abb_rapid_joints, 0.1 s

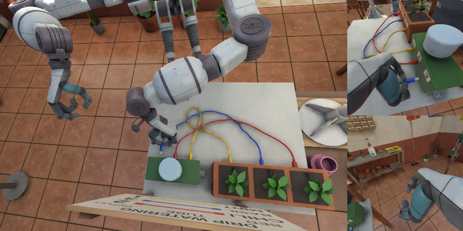R joints 154 87 -100 126 -117 80 -68, 682 -458 244, 47 33 -82, 49 -87 -7, 13, tips 24 35 133, 26 82 135, 9 54 93. L joints 129 1 -97 81 -113 96 -8, 816 -210 40, 38 -35 -86, -16 -94 31, 0, tips 24 -42 134, 28 -67 136, 9 -56 78. Torso joints 279. Base. Camera 986 -83 792, -36 -7 -93, 17 98 -14
T_ROB_R: MoveAbsJ [154.0,86.9,-99.7,125.6,-117.5,80.0,-68.0], vmax, fine, tool0;
T_ROB_R: g_MoveTo 13.0;
T_ROB_R: Set_thumb [24.2,34.6,133.1];
T_ROB_R: Set_index [25.7,81.7,135.3];
T_ROB_R: Set_middle [8.7,54.2,92.8];
T_ROB_L: MoveAbsJ [129.0,0.9,-97.2,80.7,-112.7,96.0,-7.9], vmax, fine, tool0;
T_ROB_L: g_MoveTo 0.0;
T_ROB_L: Set_thumb [24.1,-42.4,134.0];
T_ROB_L: Set_index [28.1,-67.0,136.1];
T_ROB_L: Set_middle [9.0,-56.2,77.9];
Set_torso [279.5];
Set_base [0.0,0.0,0.0];

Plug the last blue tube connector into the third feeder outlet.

T_ROB_R: g_MoveTo 13.3;
T_ROB_R: Set_thumb [24.3,34.2,133.6];
T_ROB_R: Set_index [25.5,81.9,135.5];
T_ROB_R: Set_middle [8.7,54.2,93.0];
T_ROB_L: MoveAbsJ [129.0,0.3,-96.8,78.7,-111.3,96.4,-10.4], vmax, fine, tool0;
T_ROB_L: Set_thumb [25.2,-48.4,131.5];
T_ROB_L: Set_index [28.8,-61.8,133.7];
T_ROB_L: Set_middle [9.0,-56.2,77.8];
